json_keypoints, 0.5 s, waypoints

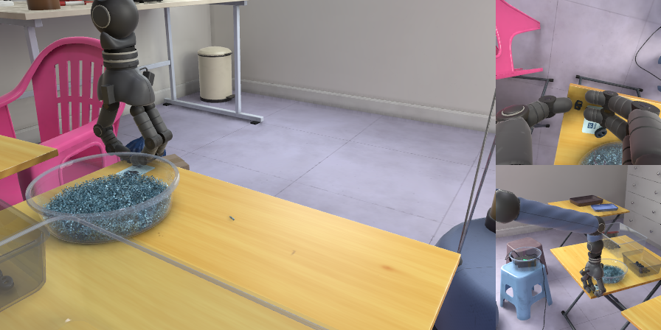R 676 -730 553, 0 0 -100, -15 99 0, 18, tips 0 -21 159, 15 19 160, -15 20 160. Camera 1176 -109 877, -75 -53 -40, -57 82 -1
{"arm": {"points": [675.3, -730.1, 673.0, 678.5, -748.5, 552.9, 672.7, -710.5, 553.0], "thumb": [0.0, -21.4, 158.7], "index": [15.2, 19.4, 160.1], "middle": [-15.2, 19.6, 160.1]}}

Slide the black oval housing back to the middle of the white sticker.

{"arm": {"points": [681.0, -723.6, 685.6, 686.9, -741.8, 565.6, 674.9, -705.6, 565.6], "index": [15.2, 19.2, 160.2], "middle": [-15.2, 19.2, 160.0]}}
